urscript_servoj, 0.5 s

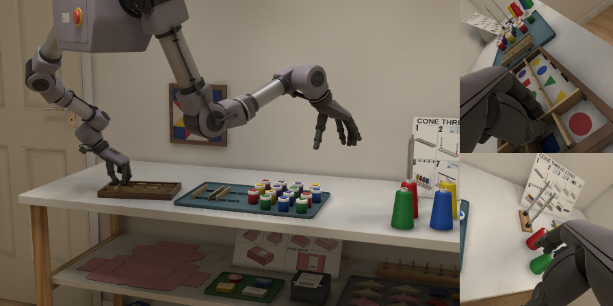R joints 18 -1 95 -1 -76 0, 576 -267 262, 0 0 -100, 100 0 0, 96, tips 15 -12 123, 26 105 124, 5 106 125, -16 106 122, -40 102 103. L joints -21 45 72 105 -46 -96, 252 484 29, 7 -5 -100, -69 72 -9, 0, tips 15 -41 124, 21 -54 125, 5 -53 125, -12 -42 56, -28 -39 51. Torso joints 738. Base. Camera -706 -1612 610, 56 81 -20, 82 -57 0
servoj([0.3152, -0.0093, 1.6623, -0.0092, -1.3316, -0.0009]) # right
rq_move(0) # right
set_thumb([0.015, -0.012, 0.123]) # right
set_index([0.026, 0.105, 0.124]) # right
set_middle([0.005, 0.106, 0.125]) # right
set_ring([-0.016, 0.106, 0.122]) # right
set_little([-0.040, 0.102, 0.103]) # right
servoj([-0.3722, 0.7770, 1.2615, 1.8248, -0.8112, -1.6749]) # left
rq_move(255) # left
set_thumb([0.015, -0.041, 0.124]) # left
set_index([0.021, -0.054, 0.125]) # left
set_middle([0.005, -0.053, 0.125]) # left
set_ring([-0.012, -0.042, 0.056]) # left
set_little([-0.028, -0.039, 0.051]) # left
set_torso([0.738])
set_base([0.000, 0.000, 0.0000])

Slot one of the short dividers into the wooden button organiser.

servoj([-0.3631, 0.7700, 1.2485, 1.8208, -0.8161, -1.6814]) # left
set_thumb([0.016, -0.049, 0.121]) # left
set_index([0.021, -0.050, 0.123]) # left
set_middle([0.005, -0.049, 0.123]) # left
set_ring([-0.012, -0.043, 0.056]) # left
set_little([-0.028, -0.040, 0.051]) # left
set_base([0.000, 0.000, -0.0001])
